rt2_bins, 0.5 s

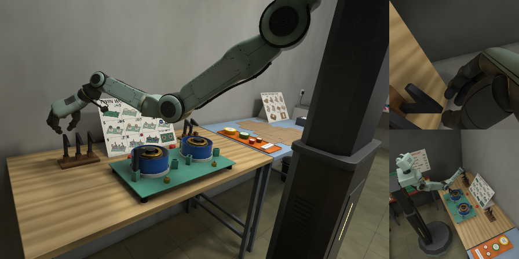R 764 391 171, 50 1 -87, 0 100 1, 18, tips 19 38 149, 31 75 150, 8 75 150, -13 48 80. Base. Camera -247 589 503, 70 -65 -30, -66 -75 10

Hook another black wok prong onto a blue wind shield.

0 128 128 113 128 128 128 215 128 128 128 128 128 128 128 128 128 128 128 128 128 128 128
